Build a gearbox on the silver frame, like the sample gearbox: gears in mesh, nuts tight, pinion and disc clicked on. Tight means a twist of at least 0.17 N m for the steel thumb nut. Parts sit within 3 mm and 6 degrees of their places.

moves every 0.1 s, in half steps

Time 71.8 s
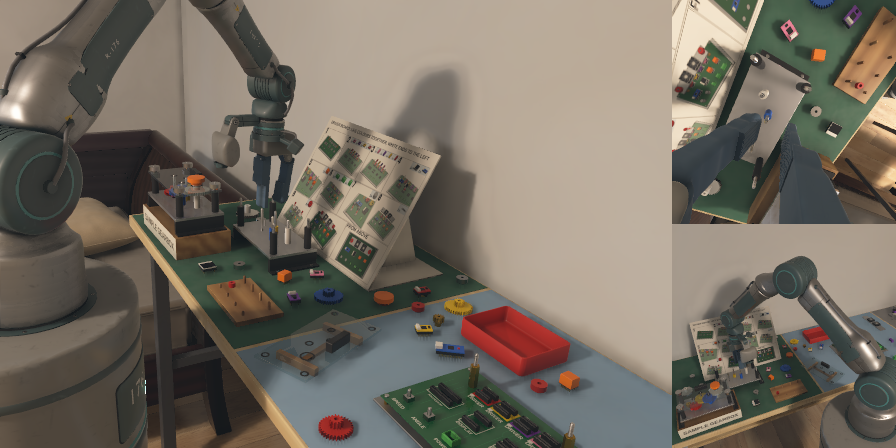C520 R467610569496600497419495441029e436489504

R472498428501588498500
R474500428501590498500
R474500427499590497500
R475504431498588498500
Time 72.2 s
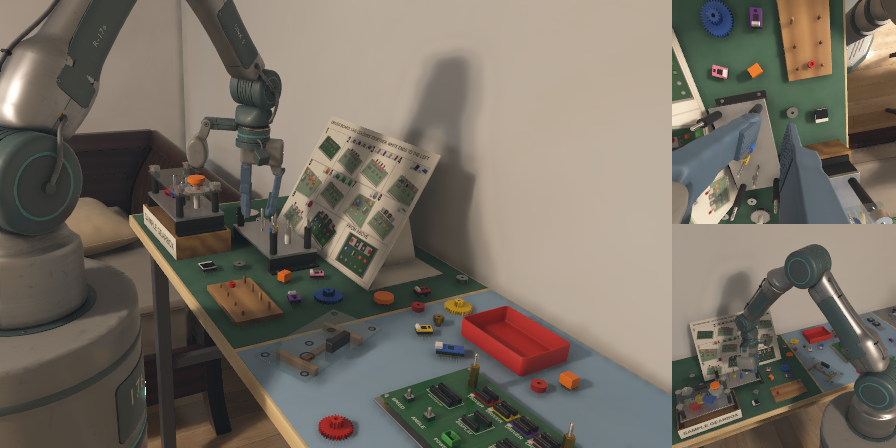C520 R462611554497600500400497503029e432480495

R476510435498588498500
R477520436498588498500
R477526440497588497500
R479532446498584496500
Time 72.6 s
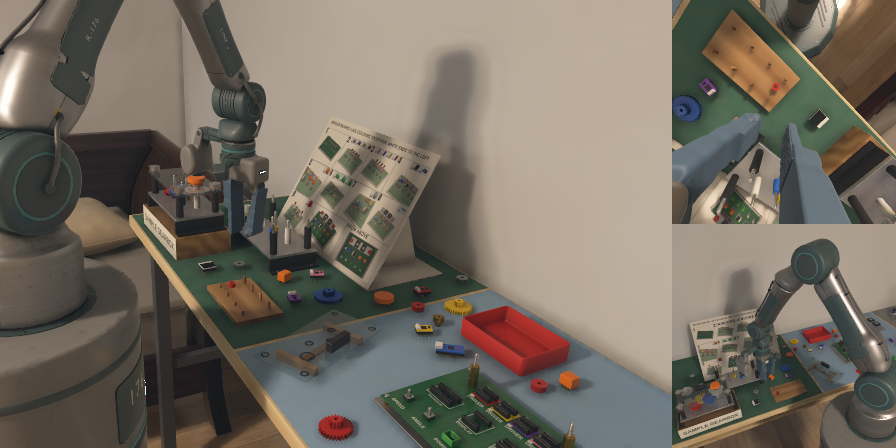C520 R458616542499600501422499563029e430476490

R482534452498576497500
R489530464499558499500
R492520478498536499500
R495508489500518500500
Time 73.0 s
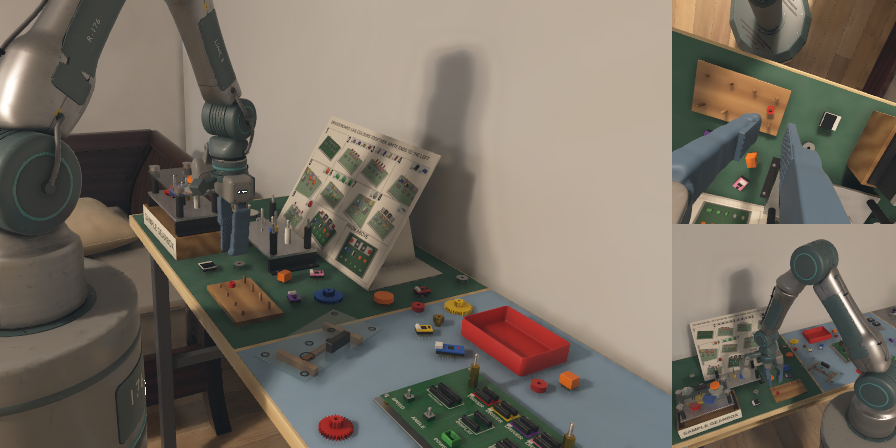C520 R455622535500600500450500587029e431476491

hold
hold
hold
R497514498500498500506
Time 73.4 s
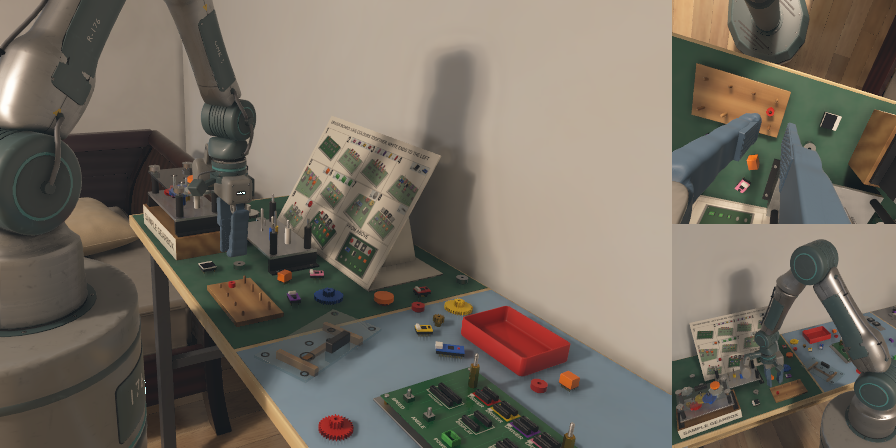C520 R455622535500600500451500587029e431476491

R495532497
R493550496
R494556494
R496550495
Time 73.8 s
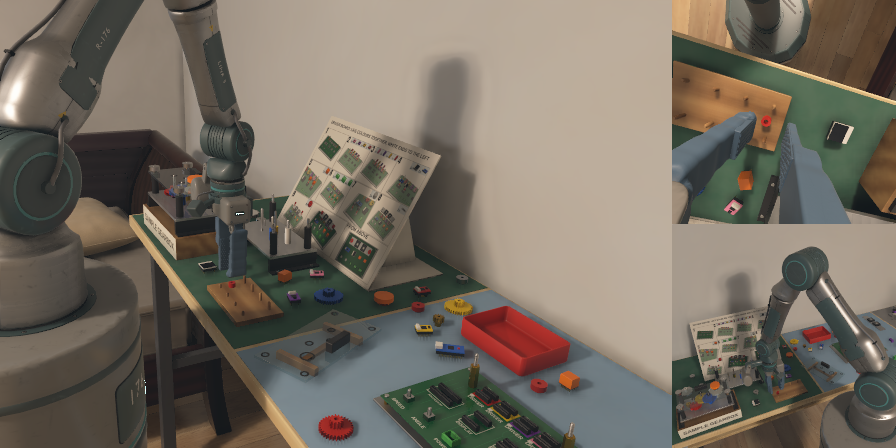C520 R454633535500600500451500587035e434482497

R498538496
R498528499
R498520499
R498510499
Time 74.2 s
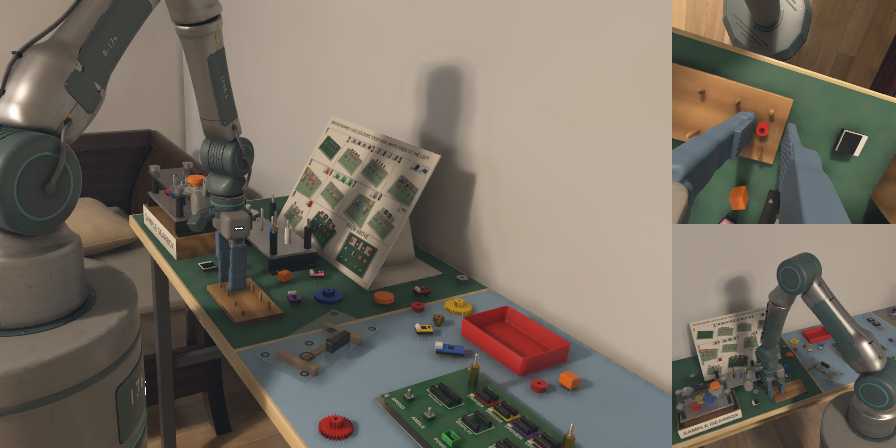C520 R454639535500600500451500587035e436487501

hold
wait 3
R498500496
hold
hold
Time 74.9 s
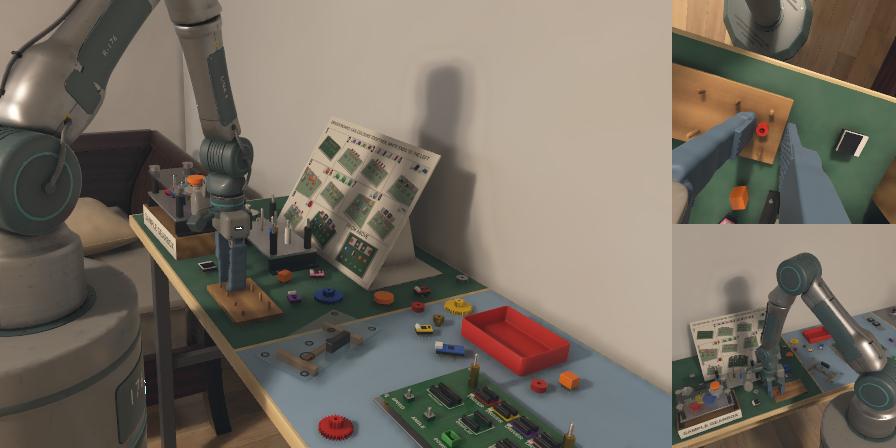C520 R454639535500600499451501587035e436487502

R497500498500500500485
hold
hold
hold
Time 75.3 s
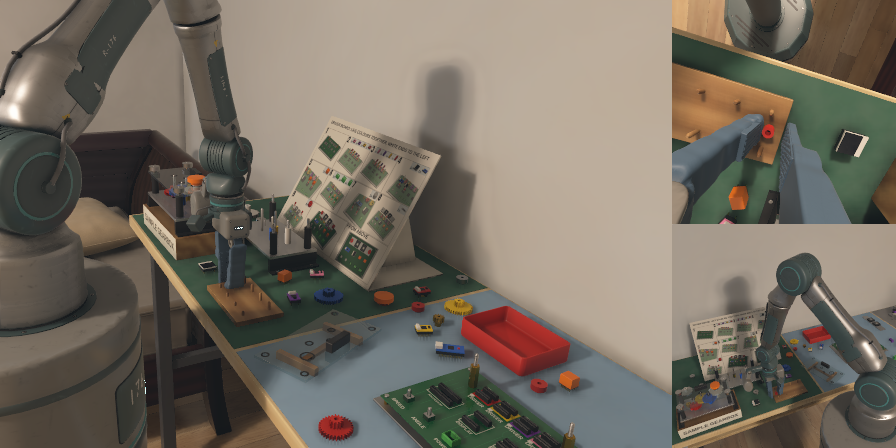C520 R454639535500600499451501587020e436487502

R499498497
hold
hold
R498498499
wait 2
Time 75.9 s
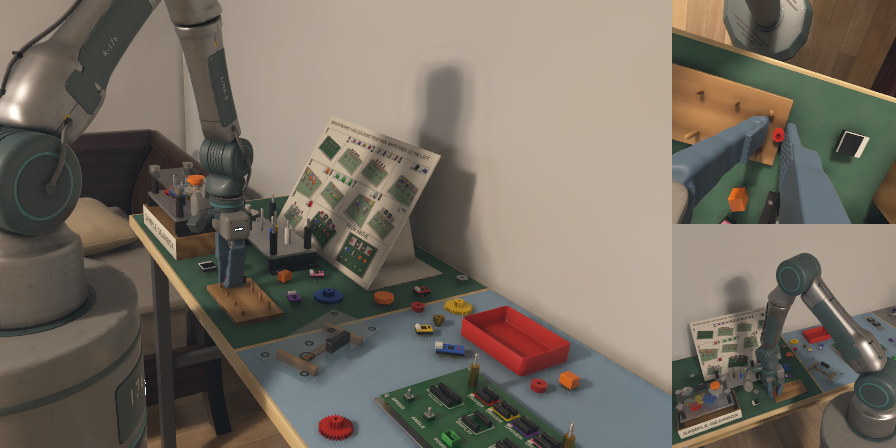C520 R454639535500600499451501587020e436487502

R499498497502500501489
hold
hold
R498498499
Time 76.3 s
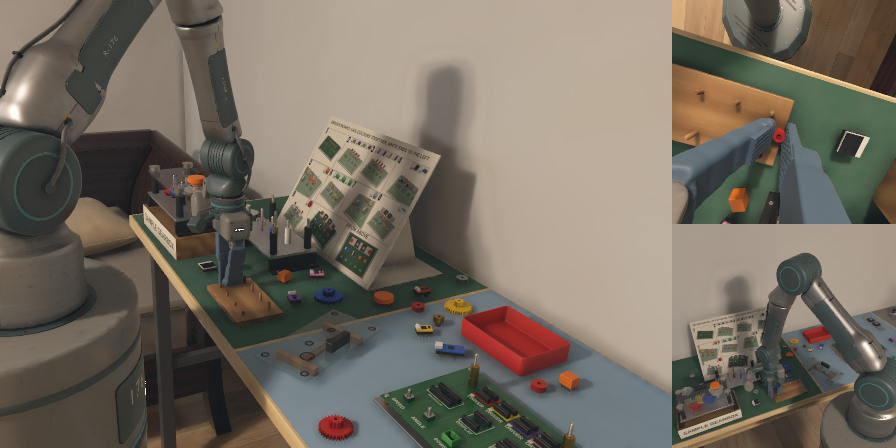C520 R454639534500600500451500587012e436487502

R498496499
R498482499
R498462499
R498428499
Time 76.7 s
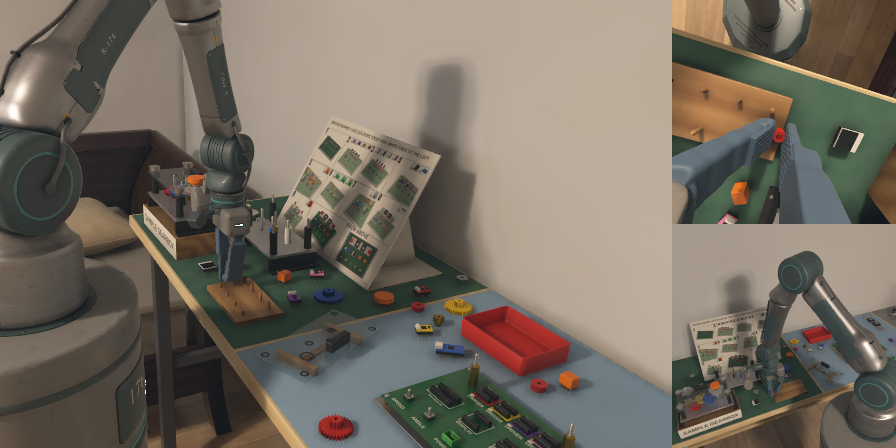C520 R454636535500600500451500587012e435484499

R500404504500504500500
R505404528500528500500
R511424559500554500500
R517452585500574500500
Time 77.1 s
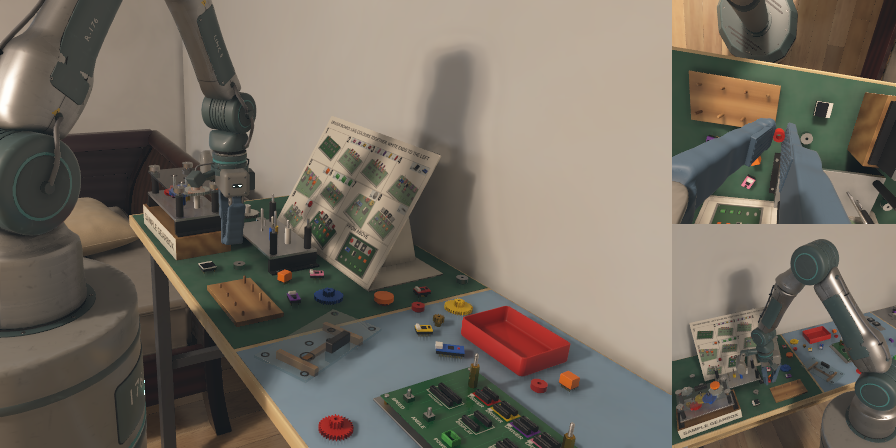C520 R456617541500600501469499595012e430476491

R522474600502584501500
R522490603502586500500
R521494604504586500500
R521496604504586499500
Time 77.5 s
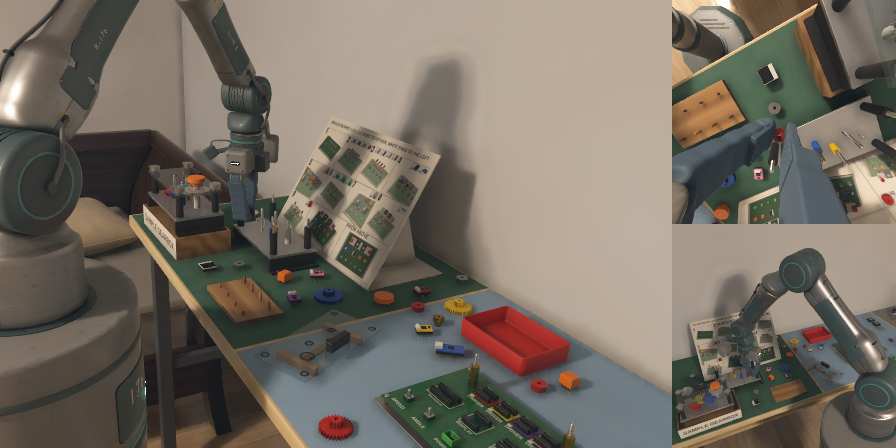C520 R461614563500600501530499595012e431483500

R522496602504584499500
R522498597503580496500
R519498589502574496500
R513498565503556497500
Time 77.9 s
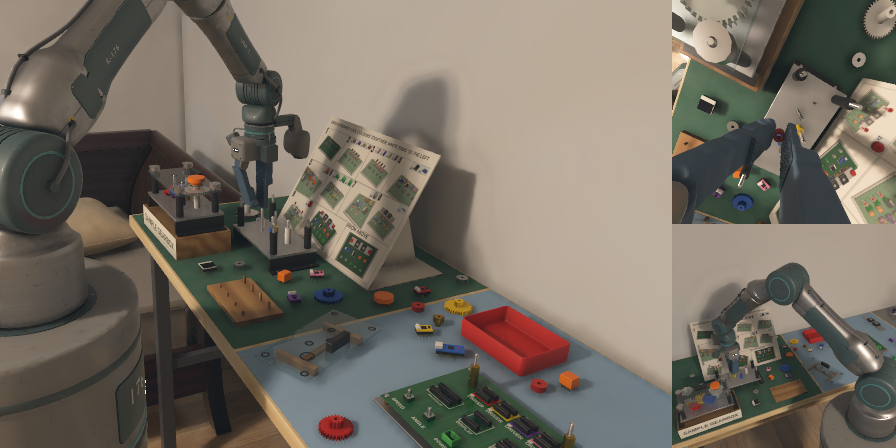C520 R466614583502600501578498562012e433495511

R509496540503534500500
R503496517503516499500
hold
hold
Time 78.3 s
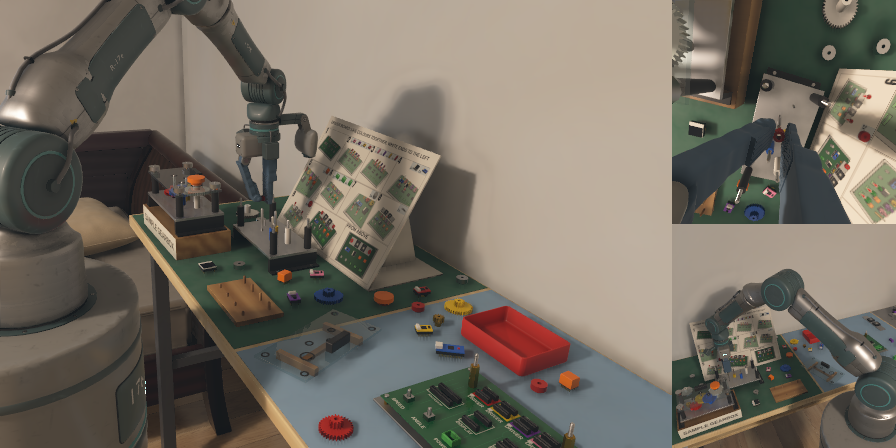C520 R467614589502600502587497548012e434498514

hold
hold
R499500497501500498500
R499506497502500497500
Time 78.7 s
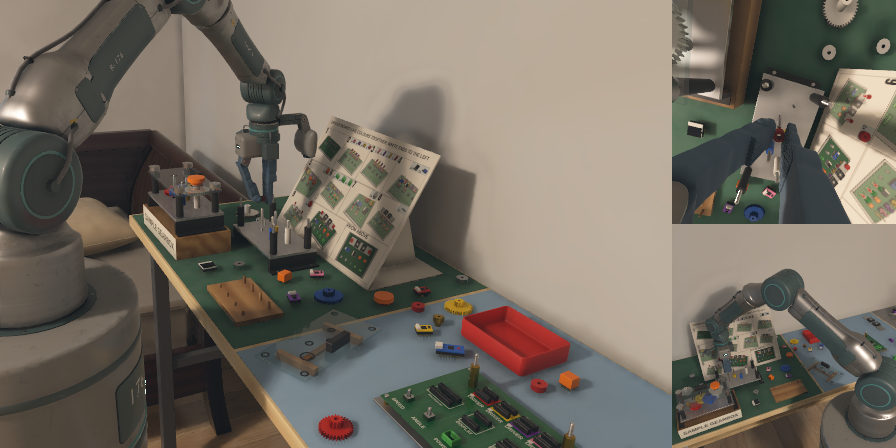C520 R467615589503600502587497549012e434498514

R499508497500500496500
R498508499500500496500
R498508499502500497500
R499508497502500497500
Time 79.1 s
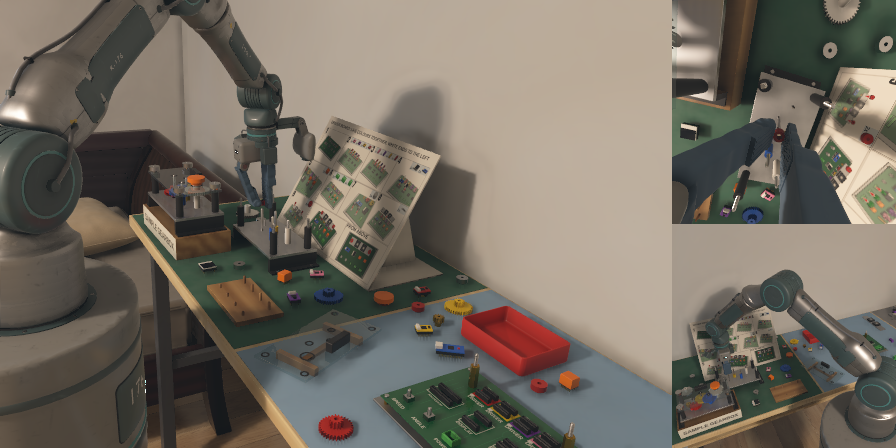C520 R467617589506600503587494549012e433499514

R499508497502500497500
R497508496
R497508496
R499508497
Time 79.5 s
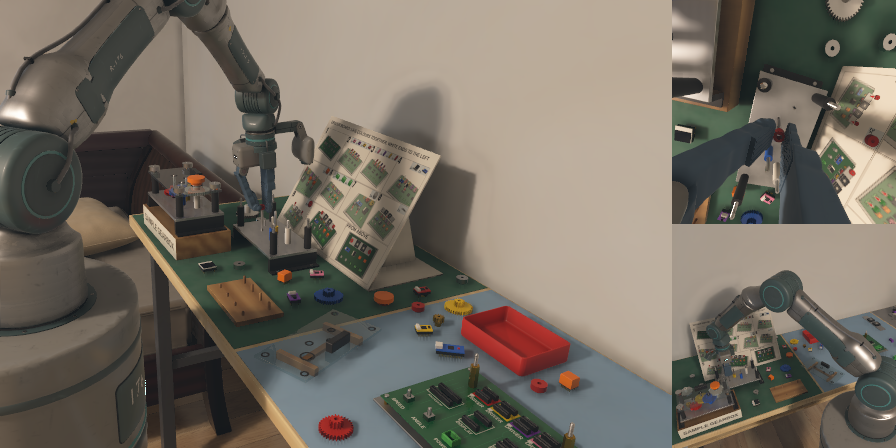C520 R467620589507600503587493549012e433499515

hold
hold
hold
R498510499
R498524499
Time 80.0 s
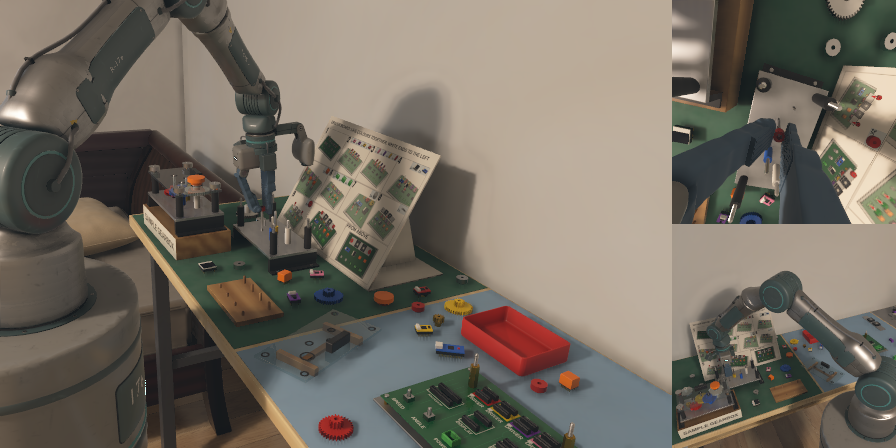C520 R467621589507600503587492549012e433500515

R499538497
R499538497
R497530496
R497520496
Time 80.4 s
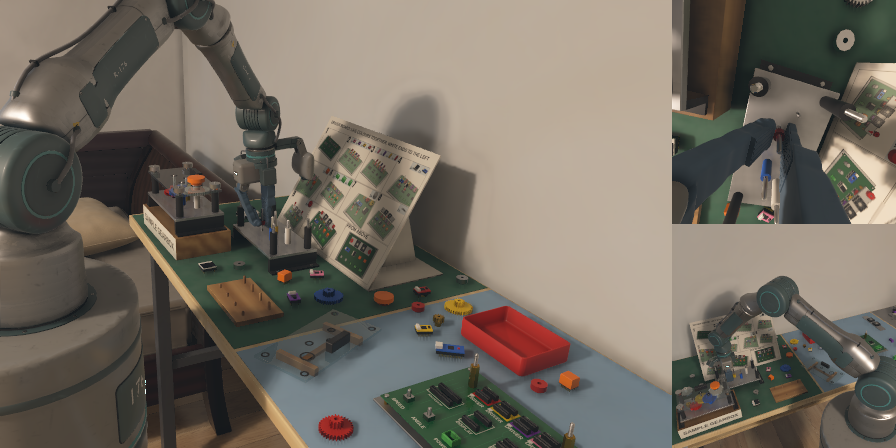C520 R467629589507600503587493549012e434504518

R498508499
hold
hold
hold
R499496497500500500515
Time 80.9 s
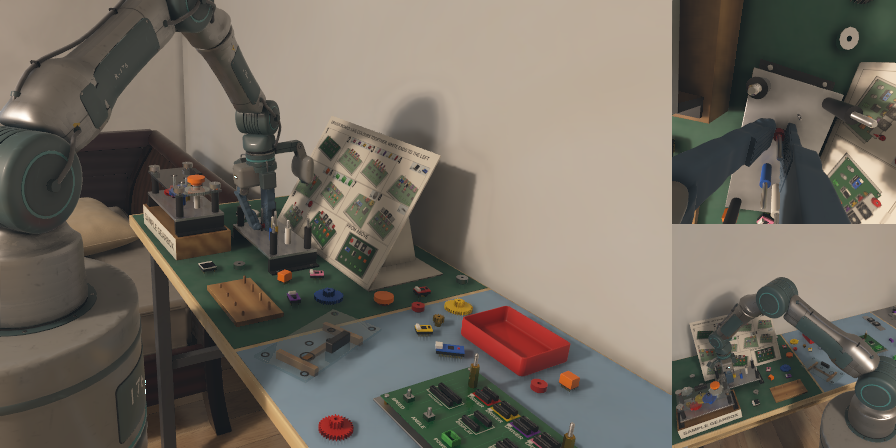C520 R467631589507600503587493549012e435505518

hold
hold
hold
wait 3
R498496499
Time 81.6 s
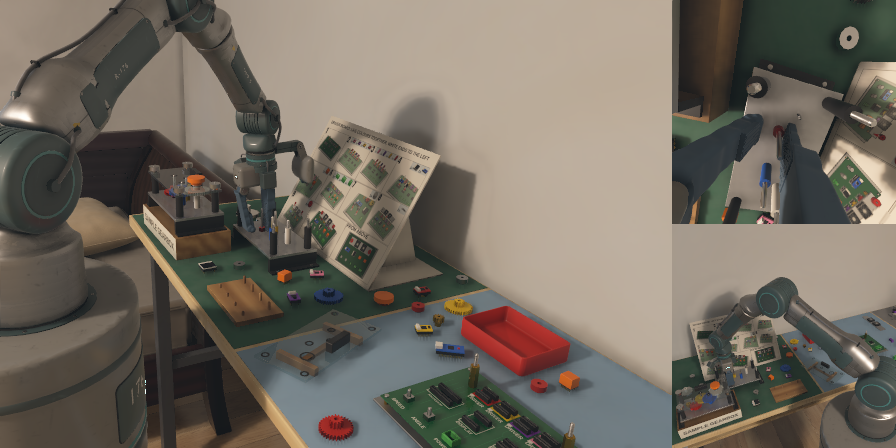C520 R467630589507600503587493549027e435505518

R498486499
R498470499
R499442497
R501410494
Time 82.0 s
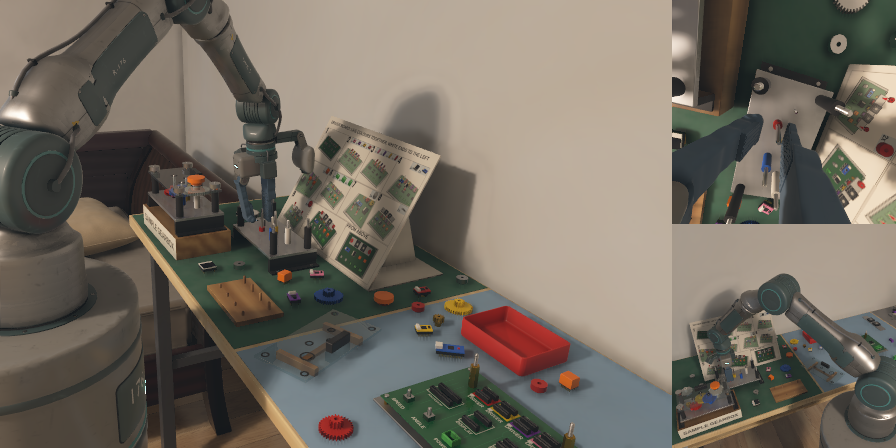C520 R467622589507600503587493549027e434502516

R520402477500504500500
R550420448499512502500
R577450422498518504500
R591472410498520504500
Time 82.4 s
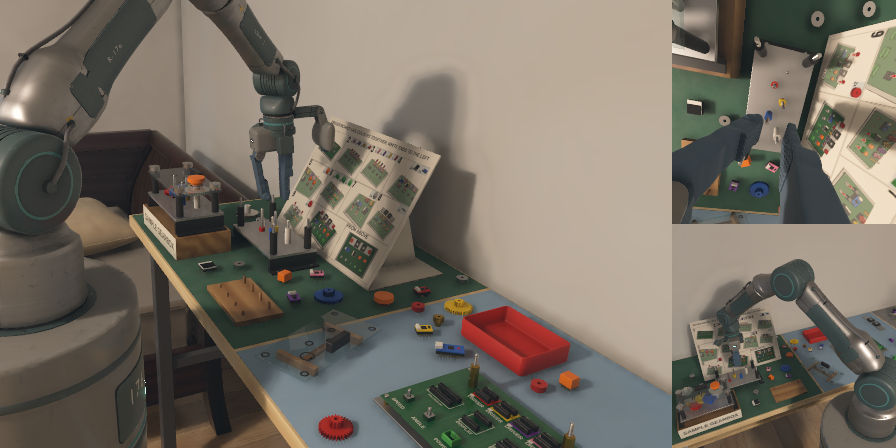C520 R477608580506600503591493542027e437492506

R593484405497522501500
R593484405497522501500
R593484407499522502500
R594488407499522502500
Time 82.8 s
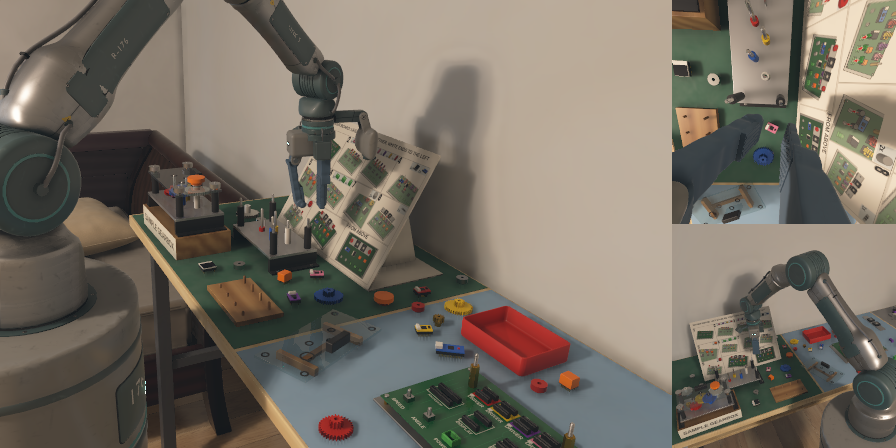C520 R500605558504600502597496525027e446487496

R594492406498522501500
R593496405498522500500
R595502405498522500500
R594510406498522502500
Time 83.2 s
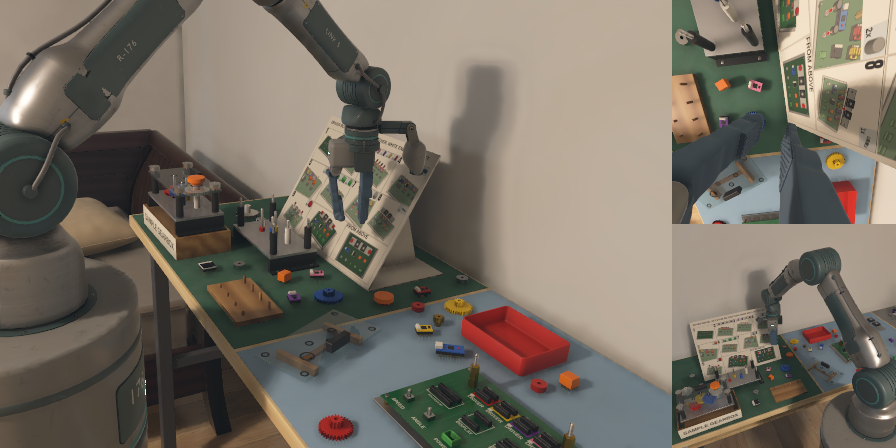C520 R520606538502600500600498509027e456487487

R593522408500522502500
R591532411500522500500
R589536409500522500500
R589538409498522500500
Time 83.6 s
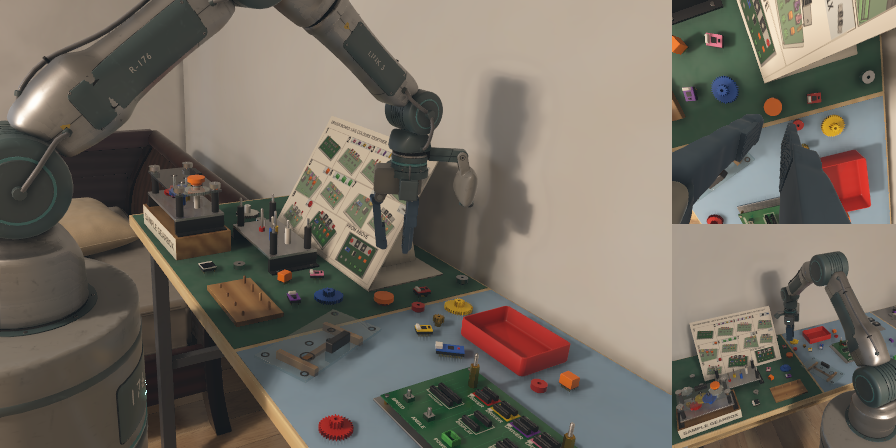C520 R537612521501600500600499495027e469493479

R586538414500520500500
R581536419500520500500
R566528431500516500500
R547518452500512498500
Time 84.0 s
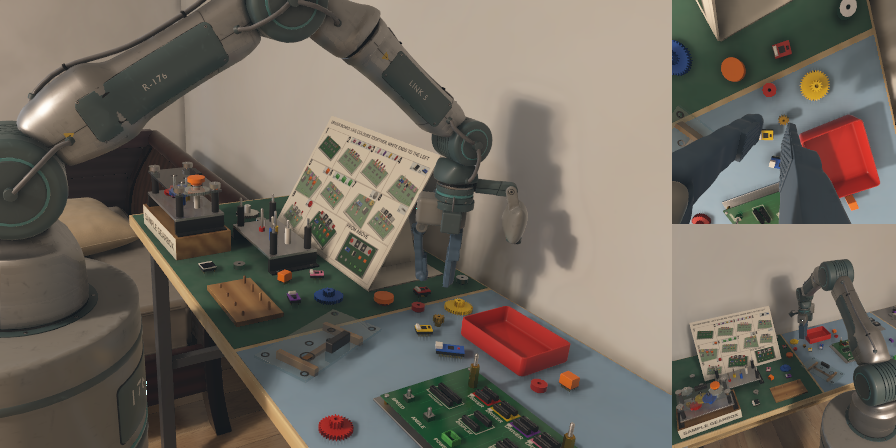C520 R555620503499600500598501480027e481503472

R524508475500506498500
R508500490
hold
hold
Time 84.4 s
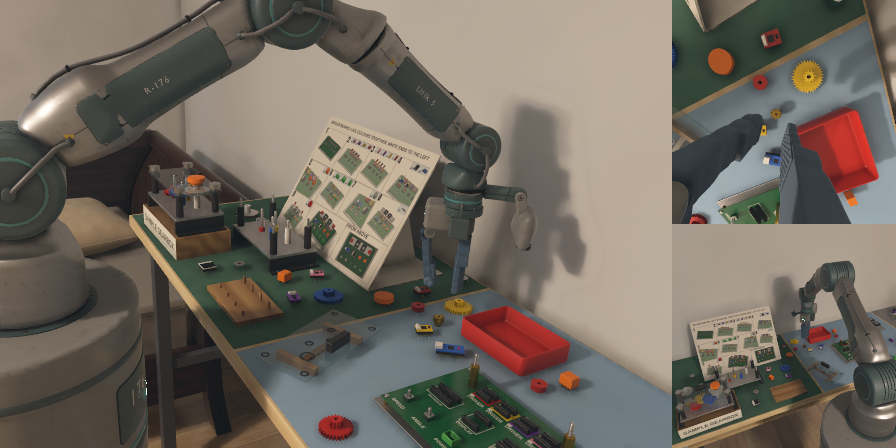C520 R558621501500600500598500478027e483505471

R496502499500512500500
R495508497500526500500
R490518494500546498500
R489526493499564498500
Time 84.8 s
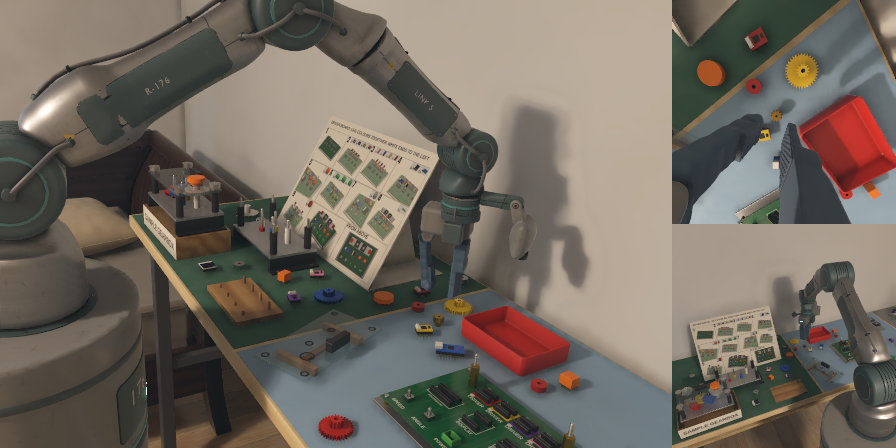C520 R556624500500600500589500455027e483505471

R489528494500568500500
R490530494500558500500
R492534496500534500500
R496536498500512500500
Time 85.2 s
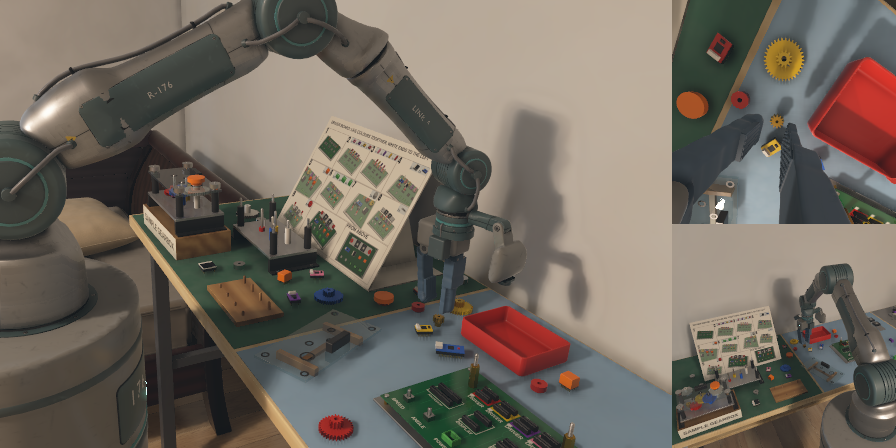C520 R555631500500600500569500427027e484508472

R499534499
R500530497
R500524497
R497520497
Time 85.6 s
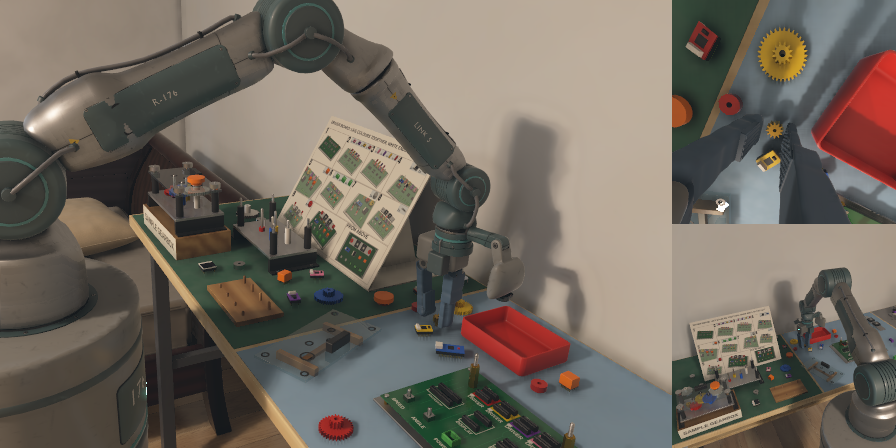C520 R555638500500600500568500427027e486512472

R497510497
hold
hold
R497496500500500500485
R496496502
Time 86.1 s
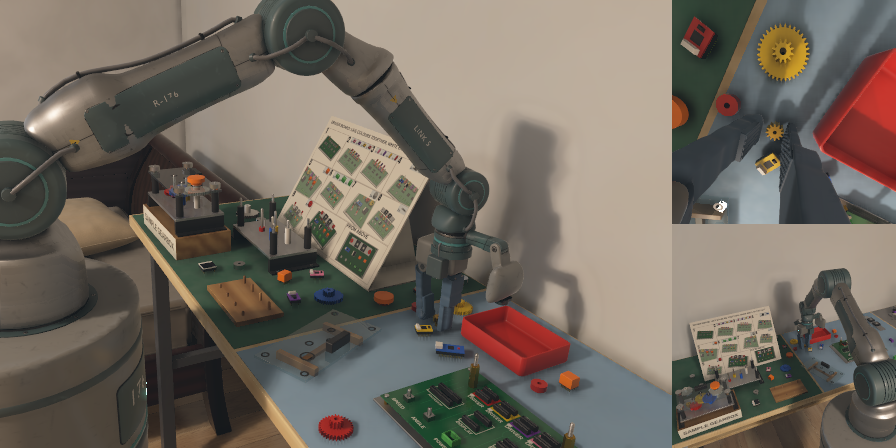C520 R555639500500600500568500427026e487513473

R496498502
hold
hold
R499494499500500500493
R499482499500500500504
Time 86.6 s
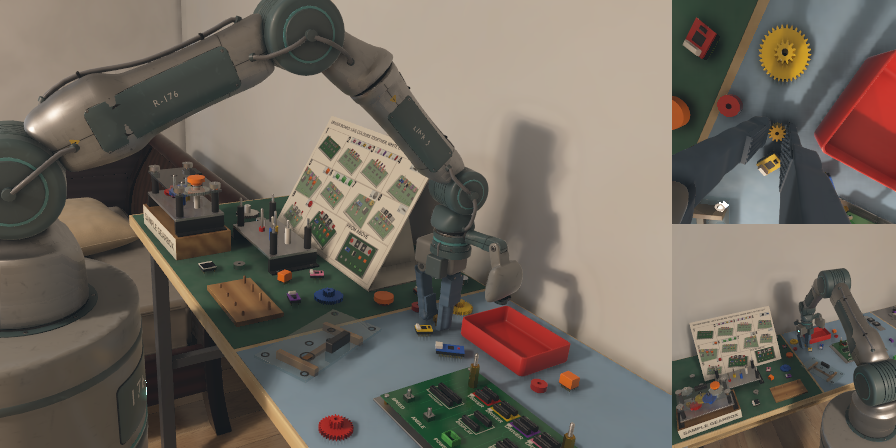C520 R555639500500600500568500427019e487513473

R499462499
R496428499
R492400503500496500500
R477388522500480500500
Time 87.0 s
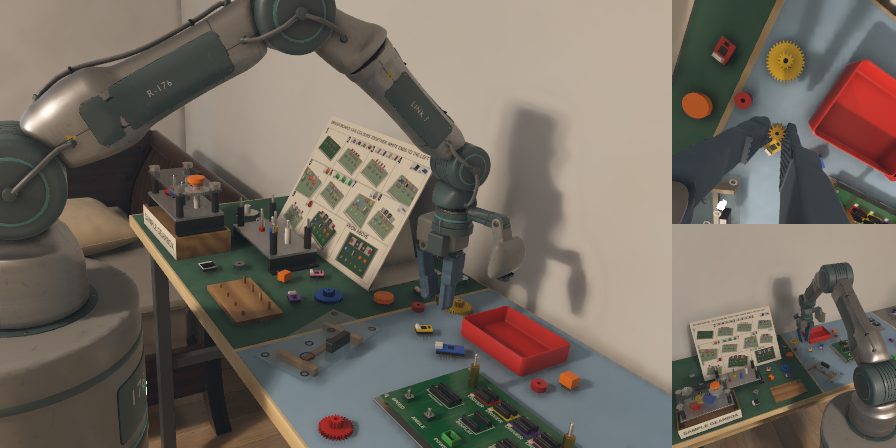C520 R554626501500600500569500428019e482505471

R457394542500458500500
R441406560500442500500
R433412570500434500500
R430416573498432501500
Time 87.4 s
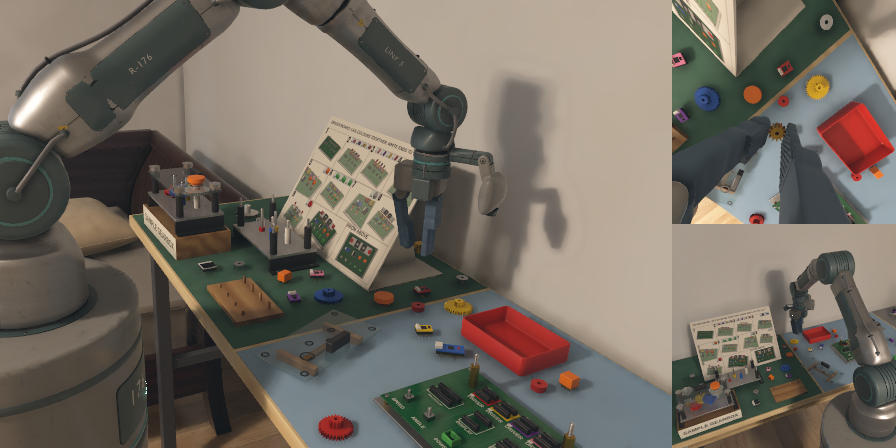C520 R544606513501600500591499459019e470492474

R429418573499430503500
R430418573501430502500
R431418572502430502500
R428420574502430502500
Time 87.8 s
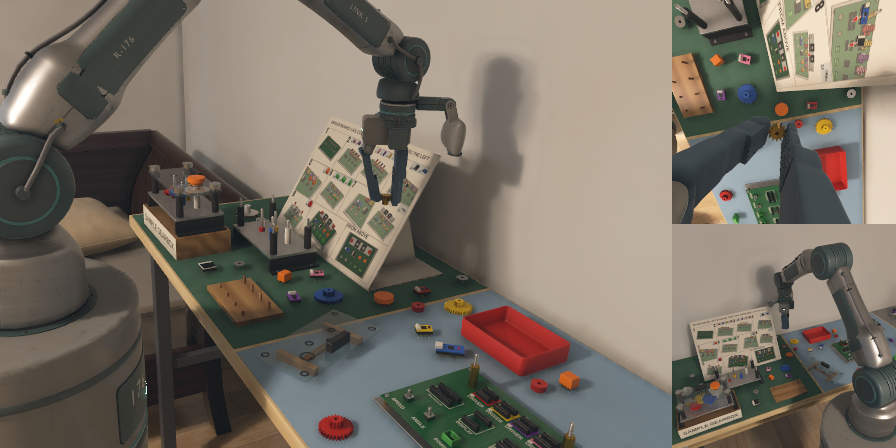C520 R529589528501600499600499510019e458483478

R426428577500430502500
R421446584500428502500
R415466590500428500500
R414488592502428501500
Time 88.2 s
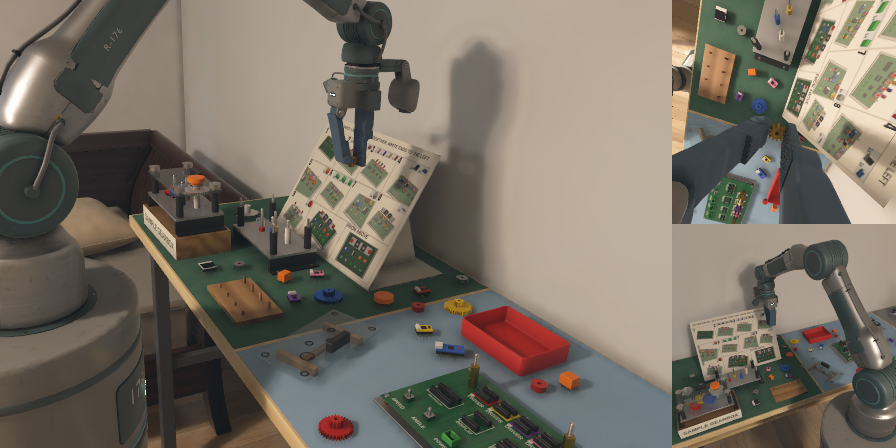C520 R513578547501600499581500559019e448480484

R414510591502428501500
R418538585501428501500
R424558581501428502500
R428572575501430502500
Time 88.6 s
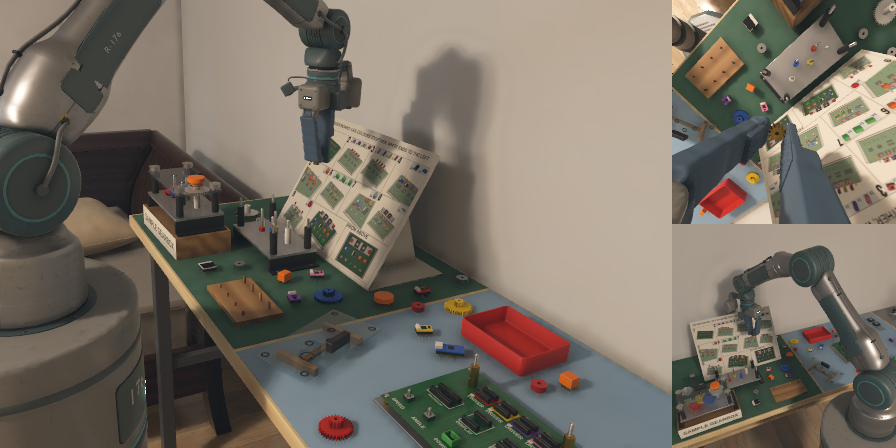C520 R496585566501600499540500592019e443484494

R433580572501430502500
R434584570502432501500
R433584570502432502500
R433584569502430500500
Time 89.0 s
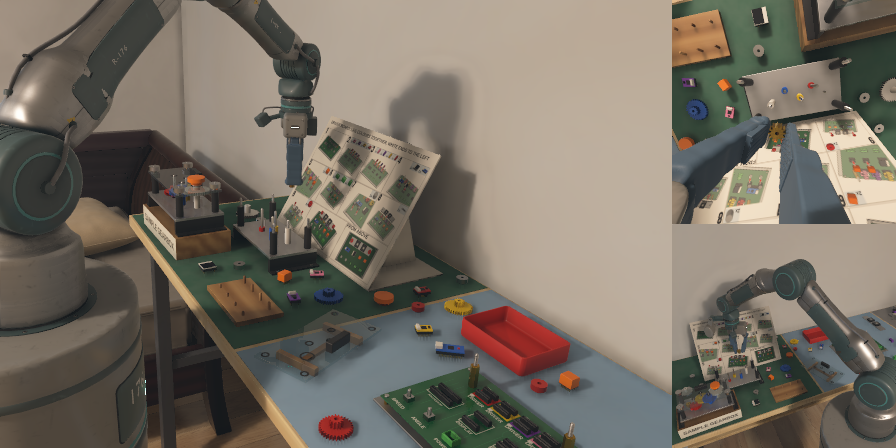C520 R482602581500600499489501599019e440494507

R434584567502432500500
R438580565502436500500
R445570560502442501500
R457552543502456501500
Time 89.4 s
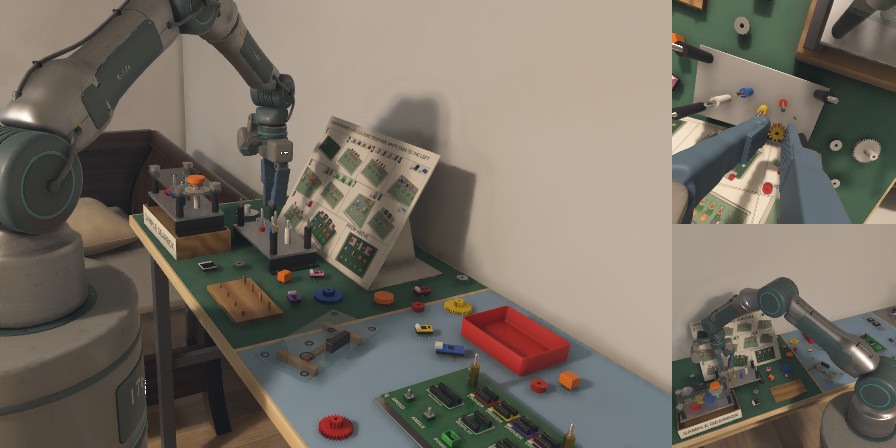C520 R469619596501600499445501583019e436507519

R473532525502472501500
R490512510503488500500
hold
hold
